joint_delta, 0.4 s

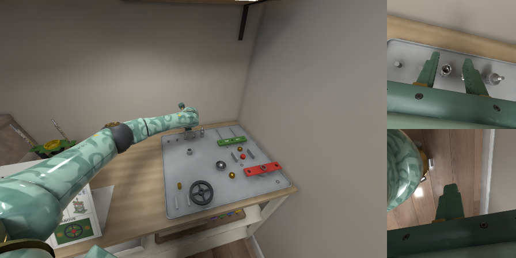R joints -7 13 -26 42 -2 -19 -3, 151 -289 466, 19 -5 -98, 66 -73 17, 0. L joints 76 25 -81 60 53 -81 -77, 707 288 957, 59 38 -71, 55 -84 1, 39. Torso joints 367. Base. Head 20 38. Camera 137 29 1416, 74 27 -61, 34 -94 0

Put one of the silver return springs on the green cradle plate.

L485491494478480528499500 B500500500
